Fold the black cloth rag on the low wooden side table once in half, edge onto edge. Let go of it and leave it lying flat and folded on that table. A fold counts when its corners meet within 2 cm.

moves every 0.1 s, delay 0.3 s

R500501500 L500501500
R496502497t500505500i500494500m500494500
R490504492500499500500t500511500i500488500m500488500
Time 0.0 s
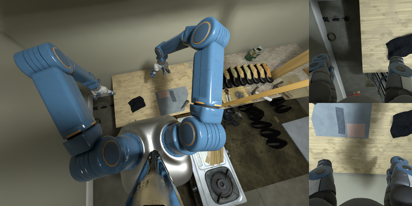C568 R512670382500600500402500478114t500428616i515570617m485570617e548565337 L400686340500600500597500522115t500572616i515429617m485429617e418564308

R482508486500497500500t500511500i500489500m500489500
R474511481500496500500t500510499i500490499m500490499
R467514477500496500500t500510499i500490499m500490499
R464517473500496500500t500511500i500489500m500489500
R462520471500495500500t500511500i500488500m500488500
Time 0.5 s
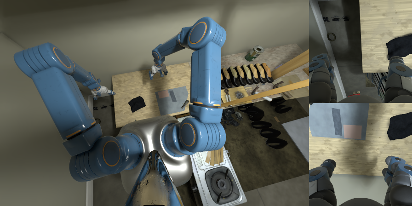C568 R504673376500600500403500474095t500440616i515558618m485558618e543565337 L400686340500600500598500522115t500572616i515429617m485429617e418564308

R461521471500495500500t500512500i500488500m500488500
R462522472500496500500t500511500i500488500m500488500
R462522472500496500500t500511500i500488500m500488500
R463524473500496500500t500512500i500488500m500488500
R464525473500496500500t500503500i500499500m500499500
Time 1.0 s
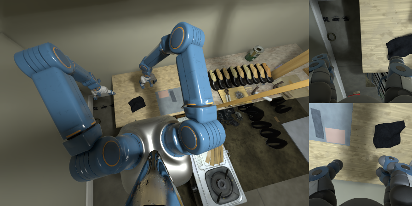C568 R484683361500600500406500466064t500455616i515542618m485542618e525569337 L400686340500600500598500522115t500572616i515429617m485429617e418564308

R464526474500496501500t500507498i500494498m500494498
R464528474501495501500t500504500i500497500m500497500
R466529475501495500500t500505499i500496499m500496499
R469529477500496500500t500510497i500492498m500492498
R473528480500496500500t500501500i500499500m500499500
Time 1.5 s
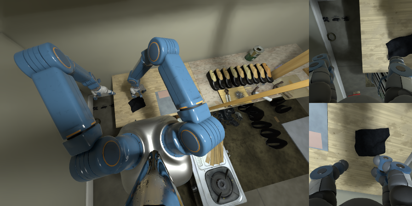C568 R463697346500600500409500459044t500466616i515533617m485533617e505580333 L400686340500600500598500522115t500572616i515429617m485429617e418564308

R476527483500496500500t500506498i500495499m500495499
R480525485500496501500t500497501i500502501m500502501
R485524488500496501500t500503500i500498500m500498500
R489521492500496500500t500497502i500502501m500502501
R493519495500497500500i500501501m500501501
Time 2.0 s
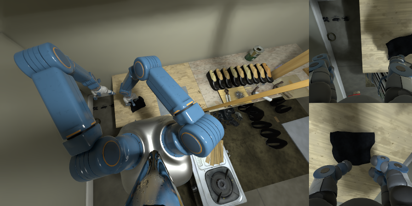C568 R449712335500600500413500451033t500472614i515528616m485528616e492595326 L400686340500600500598500522115t500572616i515429617m485429617e418564308

R496515497t500497501
R498512499
R499507500
R500503500
hold
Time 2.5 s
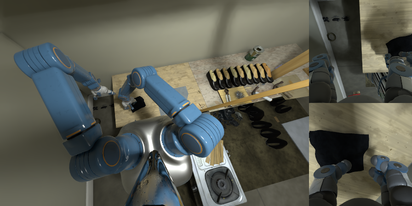C568 R445722332500600500415500448037t500469616i515529617m485529617e489605323 L400686340500600500598500522115t500572616i515429617m485429617e418564308

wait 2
R500502499500499500500
R501508499
R501515499
R501518498501500500500
R501517498
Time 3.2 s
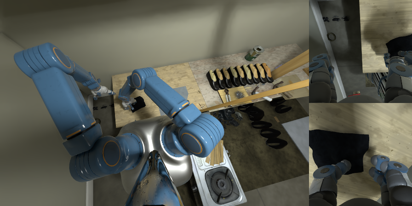C568 R445723332500600500415500447038t500469616i515530618m485530618e489606323 L400686340500600500598500522115t500572616i515429617m485429617e418564308

R501514499
R500510500
R500505500
hold
R500503499
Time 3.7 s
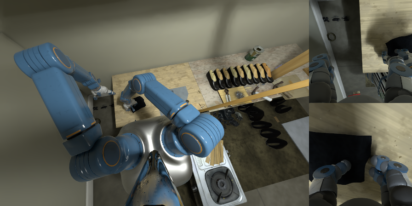C568 R446731332500600501415501447038t500469616i515530618m485530618e488614321 L400686340500600500598500522115t500572616i515429617m485429617e418564308

hold
Rt500502500i500497500m500497500
R500503499499500501500i500498499m500498499
Rt500506498i500495498m500495498
Rt500510496i500492497m500492497
Rt500514494i500489496m500489496
R500501499499500501500t500501501i500498501m500498501
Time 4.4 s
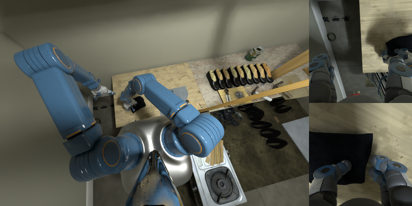C568 R446731332500600501415500447033t500471615i515527617m485527617e488614321 L400686340500600500598500522115t500572616i515429617m485429617e418564308

R500501500t500499503i500500502m500500502
Rt500498502i500501501m500501501
R500503500t500506498i500494498m500494498
Rt500510495i500490496m500490496
Rt500508496i500492497m500492497
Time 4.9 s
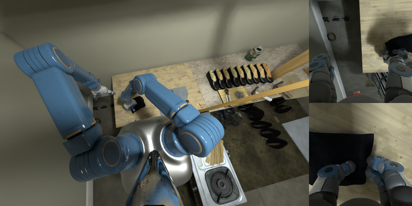C568 R446731332499600500415499447021t500478614i515522616m485522616e489614321 L400686340500600500598500522115t500572616i515429617m485429617e418564308

Rt500505498
R500502500t500500501i500499500m500499500
Rt500497503i500502502m500502502
R500502500t500495503i500503502m500503502
R500503500t500495503i500504502m500503502
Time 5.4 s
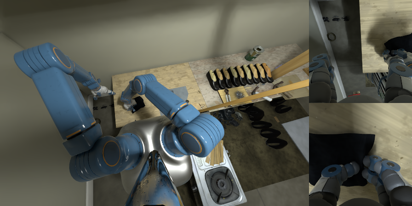C568 R446732332499600499415499447004t500487610i515514613m485514613e489615321 L400686340500600500598500522115t500572616i515429617m485429617e418564308

Rt500495504m500503502
Rt500495504i500504503m500503502
Rt500496503i500503502
Rt500500501i500499500m500498500
Rt500504498i500495498m500494497
R501504500t500507496i500492497m500492496
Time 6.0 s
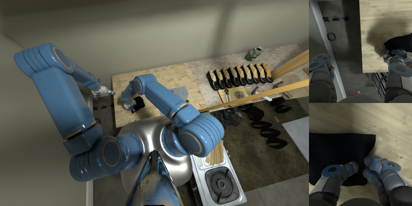C568 R445732332499600500415499447008t500485612i515516615m485516616e489615321 L400686340500600500598500522115t500572616i515429617m485429617e418564308

Rt500507496i500493497m500493496
Rm500495497
Ri500497499
R500502500i500497499m500497499
R500503500
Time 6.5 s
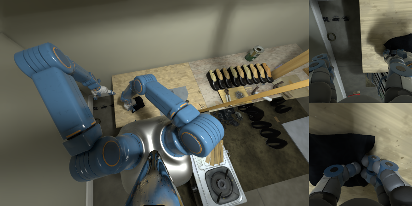C568 R446732332499600499415499447000t500491610i515510613m485510613e489615321 L400686340500600500598500522115t500572616i515429617m485429617e418564308

hold
R501503499t500502499
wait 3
R501500500498499502500t500503499
R503496501496499506500
R504489502493500511500i500497499m500497499
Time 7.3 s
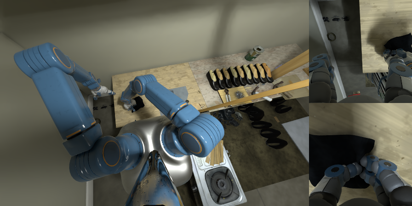C568 R446733332499600500415499447000t500492609i516509613m485509613e489616321 L400686340500600500598500522115t500572616i515429617m485429617e418564308

R506483503491500514500
R508480505491500515500m500496498
R509479506491500515500t500503498i499496498
R511479507490500515500t500504498
R512480508490500516500
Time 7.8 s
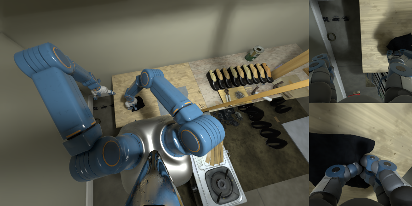C568 R448727333482598488417478448000t500492610i516509613m484509613e505611333 L400686340500600500598500522115t500572616i515429617m485429617e418564308

R513481508490500516500m501496498
R513482508490500515500
R513484508490500515500i499495497
R513486509491500515500
R513490508494500510500
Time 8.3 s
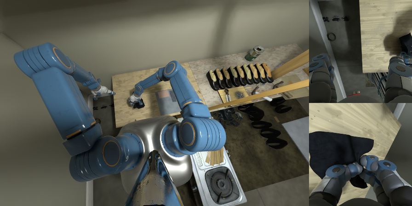C568 R455715337455584471428446455000t500492610i516509614m484508613e537619339 L400686340500600500598500522115t500572616i515429617m485429617e418564308

R512494507497500505500
R510504505
R508513503t500504497m501495497
R506520500
R504523500
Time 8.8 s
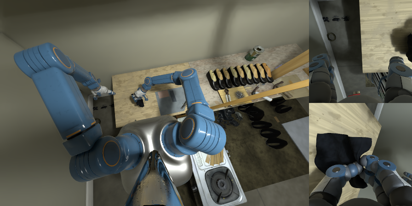C568 R462709342440571462440429463000t500492610i516508614m484508613e552627336 L400686340500600500598500522115t500572616i515429617m485429617e418564308

R502524499
R501522499
R501519499
R500514500
R500508500
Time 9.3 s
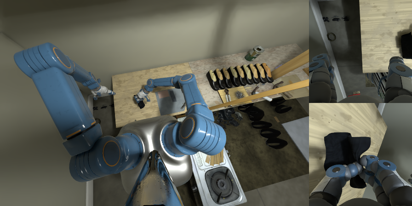C568 R464720342440571462440429463000t500492610i516508614m484508613e549636332 L400686340500600500598500522115t500572616i515429617m485429617e418564308

hold
hold
hold
hold
R503501502
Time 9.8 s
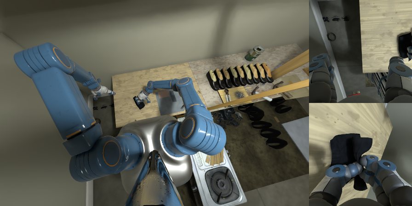C568 R464725342440571462440429463000t500492610i516508614m484508613e547638330 L400686340500600500598500522115t500572616i515429617m485429617e418564308

R505501503t500504498m501496498
R504501502t500499500i499500499m501500499
Rt500491503i499507502m501507502
R500501500t500486505i499512503m501513503
Rt500486505i500512504m501513504
Rt500491503m500509503
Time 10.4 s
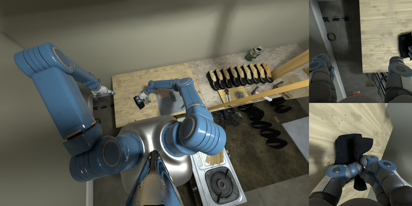C568 R466725343440571462440429463000t500490611i516510614m484509614e548638330 L400686340500600500598500522115t500572616i515429617m485429617e418564308

hold
hold
R501501500i500501500
R504501502
R507501505
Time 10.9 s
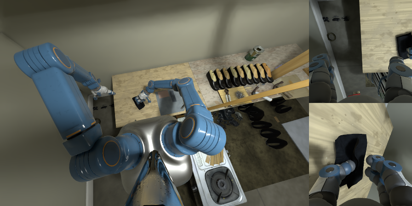C568 R466725343440571462440429463021t500477616i515521617m485521617e548638330 L400686340500600500598500522115t500572616i515429617m485429617e418564308

R510501507501500499500
R512501508502500498500
R513501508502500497500
R513500508502500497500t500498500i500502500m500502500
R510499506503498498500
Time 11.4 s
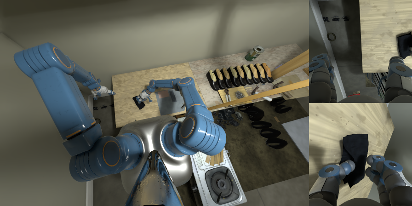C568 R470725345442572463439431462021t500477616i515521617m485521617e550637331 L400686340500600500598500522115t500572616i515429617m485429617e418564308

R508497505504494498500t500497500i500503500m500503500
R505494503505489498500t500495500i500505500m500505500
R503492502507486497500t500497500i500503500m500503500
R500492501509485497500t500493500i500507500m500507500
R497492500509484497500t500498500i500503500m500503500e492485507
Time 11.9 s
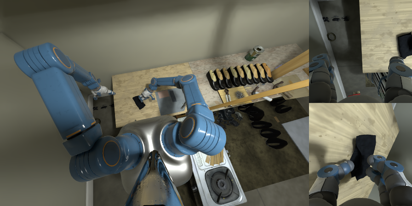C568 R475723349448577463440436452027t500474616i515524617m485524617e551633333 L400686340500600500598500522115t500572616i515429617m485429617e418564308

R495493499509484497500t500493500i500508500m500507500
R492494498509485497500t500498500i500503500m500503500
R492496497509485497500t500493500i500507500m500507500
R492498497509484497500t500498500i500502500m500503500
R492499498509484497500t500493500i500507500m500507500
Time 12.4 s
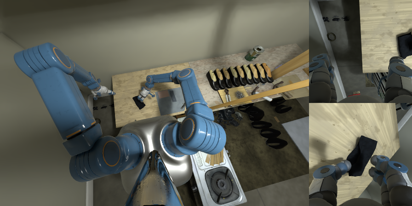C568 R473718349464586464455450426040t500468616i515531617m485531617e545625337 L400686340500600500598500522115t500572616i515429617m485429617e418564308

R492500497509485497500t500498500i500503500m500502500
R492501497509485497500t500493500i500507500m500507500
R493502498508484497500t500498500i500502500m500502500
R494502498509484497500t500493500i500507500m500507500
R495503498509485497500t500498500i500502500m500502500
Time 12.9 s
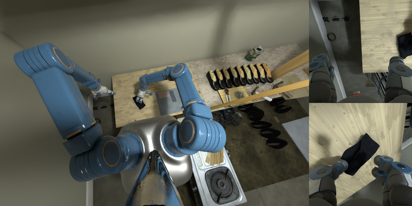C568 R469717347478593471478467408052t500462616i515537617m485537618e535618339 L400686340500600500598500522115t500572616i515429617m485429617e418564308

R495503499509485497500t500493500i500507500m500507500
R497504499509485497500t500489500i500511500m500511500
R497504499509485497500t500488500i500512500m500512500
R498504499509484497500e487494499
R499503499509484497500
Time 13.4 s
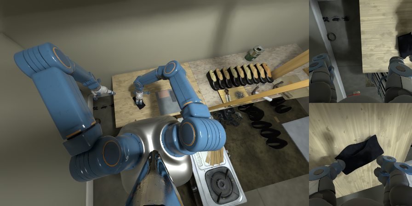C568 R466719346491598483506483402068t500454616i515544618m485544618e526614339 L400686340500600500598500522115t500572616i515429617m485429617e418564308

R499503499508485497500
R499502499507487497500
R500502499506490498500
Ri500501500
R500501500501499500500
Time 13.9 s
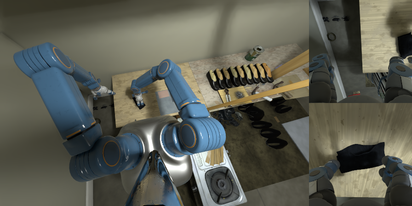C568 R465720346499600497533498406084t500445616i515553618m485553618e518610338 L400686340500600500598500522115t500572616i515429617m485429617e418564308

hold
hold
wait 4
R502507499499497499500
R504512498498494499500
R504515498498494499500
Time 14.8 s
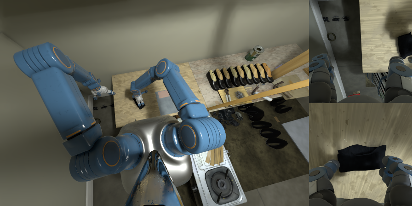C568 R465720346500600500537500407085t500445616i515553618m485553618e517609338 L400686340500600500598500522115t500572616i515429617m485429617e418564308

R504516499498494499500
R503516499
R501513499
R499508498
R497504498500502500500
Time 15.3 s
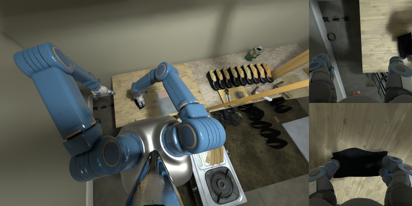C568 R467727345502600497546496411085t500445616i515553618m485553618e517616336 L400686340500600500598500522115t500572616i515429617m485429617e418564308

R497504499
R499505499501501501500
R500506499502500501500
R500505500
hold
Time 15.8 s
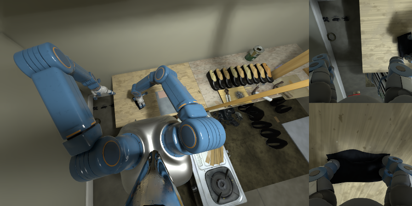C568 R466730345502600497545496411085t500445616i515553618m485553618e516619335 L400686340500600500598500522115t500572616i515429617m485429617e418564308

R500503500500500500500
hold
Ri500499500
R500502499t500497500i500502500m500503500
R500494500t500490500i500509500m500510500
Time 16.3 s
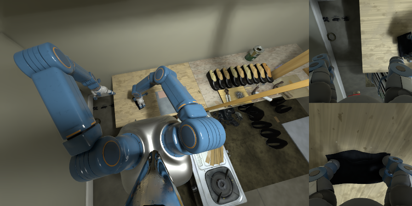C568 R466731345501600499545499410085t500445616i515554617m485554617e515619335 L400686340500600500598500522115t500572616i515429617m485429617e418564308

R501483500t500485499i500513499m500515499
R502471502t500489499i500510499m500511499e511473509
R505463503t500495500i500505500m500505500e515469511
R508460505
R510462505m500499500
R509469505t500501500
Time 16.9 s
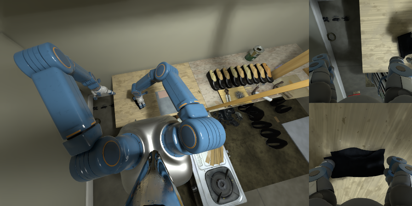C568 R467721345501600499545499411110t500433616i515565617m485566617e519609338 L400686340500600500598500522115t500572616i515429617m485429617e418565308

R507479504
R504490503
hold
hold
R500501500
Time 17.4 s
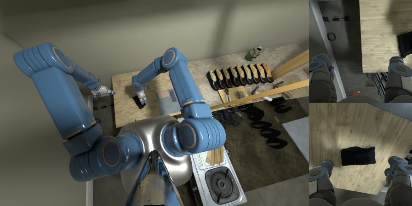C568 R471704348501600499545499411110t500433616i515566618m485565617e525595341 L400686340500600500598500522115t500572616i515429617m485429617e418564308

hold
hold
hold
hold
hold
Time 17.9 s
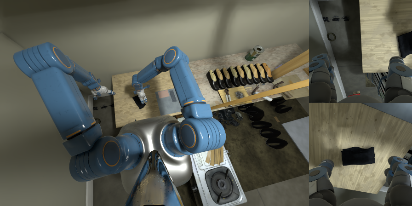C568 R472704348501600499545499411109t500433616i515566618m485565617e525596341 L400686340500600500598500522115t500572616i515429617m485429617e418564308

hold
hold
hold
hold
hold
